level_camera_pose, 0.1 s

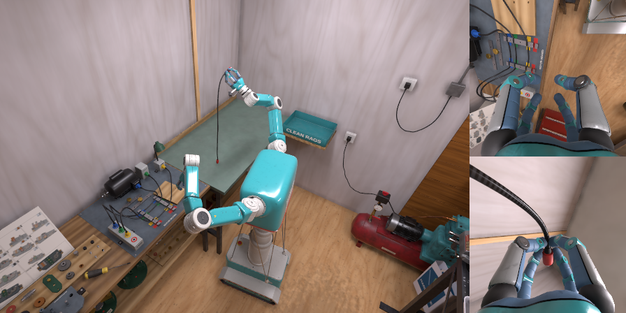R -19 659 1526, -70 -60 39, 69 -71 16, 14, tips 0 -10 122, 10 0 122, 0 18 124, -17 0 124. L -224 1074 978, -23 97 8, 90 18 40, 33, tips 0 23 124, 24 0 123, 0 -24 123, -24 0 124. Base. Camera 2226, 2 65 76, 100 -4 0
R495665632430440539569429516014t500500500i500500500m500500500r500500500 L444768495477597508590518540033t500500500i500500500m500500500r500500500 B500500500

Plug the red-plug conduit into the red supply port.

R495662631430440539569429516000t500521486i471500476m500463474r537500473 L444768495477597508590518540034m500499500
